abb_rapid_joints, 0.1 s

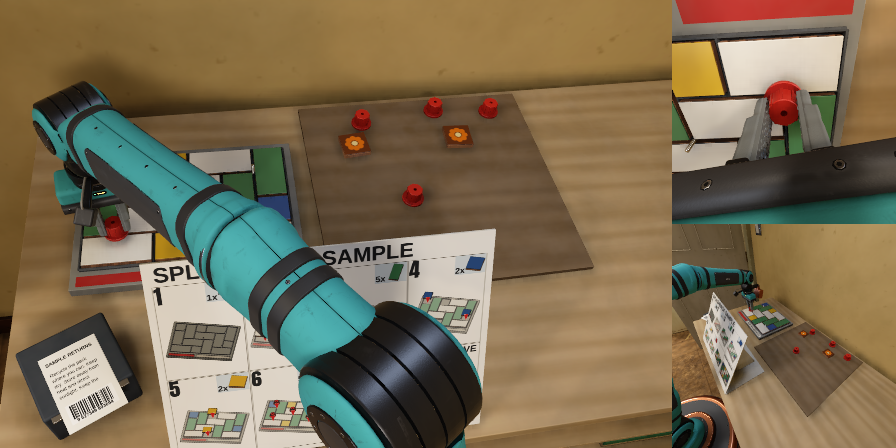R joints -25 18 88 0 74 24, 764 323 55, 0 0 -100, -1 100 0, 25. Base. Camera 111 231 884, 54 -24 -81, -32 -95 6
MoveAbsJ [-24.7,18.3,87.7,0.0,73.6,24.4], vmax, fine, tool0;
g_MoveTo 24.5;
Set_base [0.0,0.0,0.0];

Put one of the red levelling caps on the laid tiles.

MoveAbsJ [-24.7,18.4,87.6,0.0,73.9,63.3], vmax, fine, tool0;
g_MoveTo 16.1;
Set_base [0.0,-0.1,0.0];
